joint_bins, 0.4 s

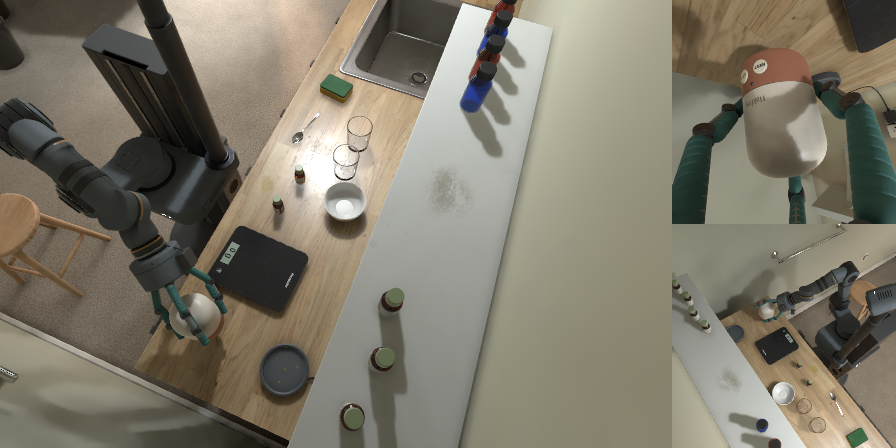R joints 12 -90 5 114 -57 26 27, 399 428 111, 43 63 -65, -90 22 -38, 104. Torso joints 630. Camera 415 725 959, -39 -14 -91, -39 92 3

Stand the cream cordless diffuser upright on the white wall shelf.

125 131 126 129 130 128 126 189 157
